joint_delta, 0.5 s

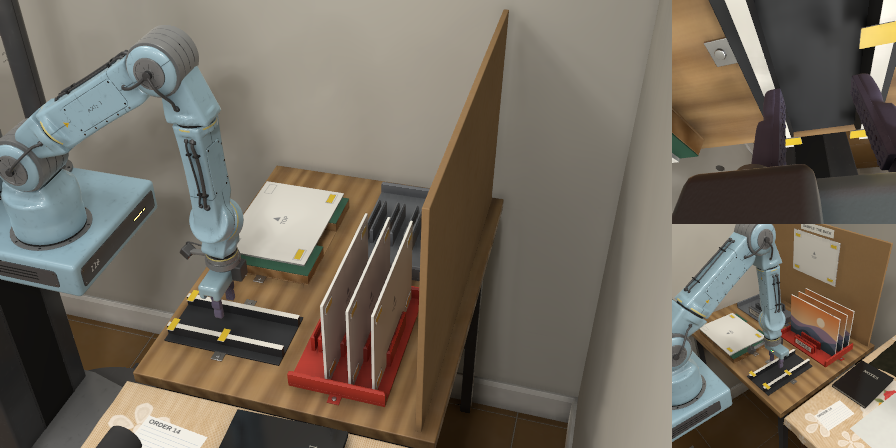R joints -1 49 0 128 7 3 -9, 449 7 64, 1 1 -100, 1 -100 -1, 44. Torso joints 580. Base. Camera 1095 -1105 1181, -28 75 -60, 95 32 -4

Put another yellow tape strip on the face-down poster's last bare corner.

R570507497456455542452500 B500500500
